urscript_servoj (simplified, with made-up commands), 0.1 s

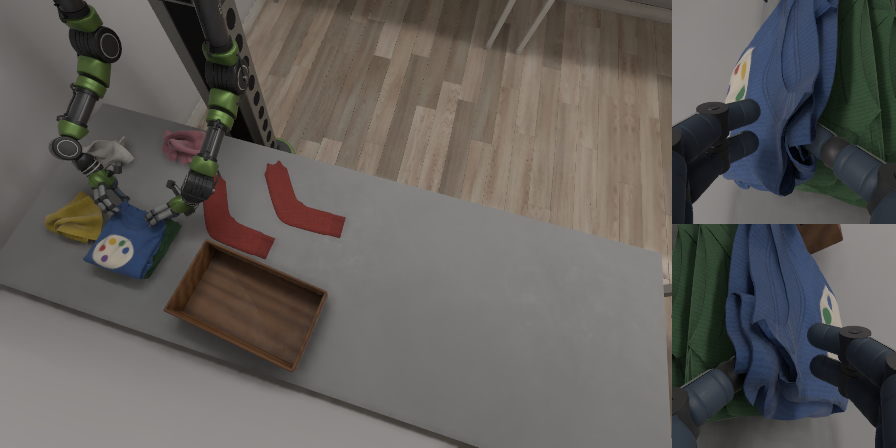R joints 0 0 78 36 -68 -48, 557 -67 862, 64 70 -31, 44 0 90, 25, tips 0 -19 144, 12 23 146, -12 24 146. L joints 1 0 77 36 -69 -48, 557 68 862, 63 -71 -31, -44 0 -90, 24, tips 0 18 144, 12 -23 146, -12 -23 146. Torso joints 738. Base. Camera 740 733 1835, -33 -9 -94, -28 96 1
right: servoj([0.0071, 0.0008, 1.3539, 0.6224, -1.1851, -0.8359])
right: rq_move(204)
right: set_thumb([0.000, -0.019, 0.144])
right: set_index([0.012, 0.023, 0.146])
right: set_middle([-0.012, 0.024, 0.146])
left: servoj([0.0127, 0.0050, 1.3520, 0.6220, -1.1976, -0.8423])
left: rq_move(207)
left: set_thumb([0.000, 0.018, 0.144])
left: set_index([0.012, -0.023, 0.146])
left: set_middle([-0.012, -0.023, 0.146])
set_torso([0.738])
set_base([0.000, 0.000, 0.0000])

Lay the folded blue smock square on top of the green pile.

right: servoj([0.0077, 0.0042, 1.3515, 0.6222, -1.1889, -0.8360])
right: rq_move(166)
right: set_thumb([0.000, -0.036, 0.145])
right: set_index([0.012, 0.026, 0.146])
right: set_middle([-0.012, 0.027, 0.146])
left: servoj([0.0116, 0.0088, 1.3474, 0.6224, -1.1966, -0.8429])
left: rq_move(163)
left: set_thumb([0.000, 0.037, 0.145])
left: set_index([0.012, -0.026, 0.146])
left: set_middle([-0.012, -0.026, 0.147])
set_torso([0.737])
